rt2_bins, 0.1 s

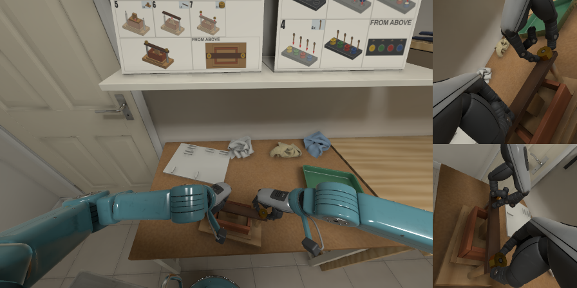R 357 -100 145, 0 0 -100, 53 85 0, 12, tips 14 27 125, 16 64 125, 7 44 72. L 355 39 141, 0 -1 -100, -91 40 -1, 0, tips 21 -44 80, 17 -47 124, 6 -44 75. Base. Head 11 43. Camera 142 15 626, 72 13 -68, 18 -98 0

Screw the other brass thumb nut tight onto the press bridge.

0 128 128 128 128 128 128 221 127 122 129 127 134 130 128 128 128 128 128 128 128 128 128 255 128 128 128 128 128 128 128 128 128 128 128 128 128 128
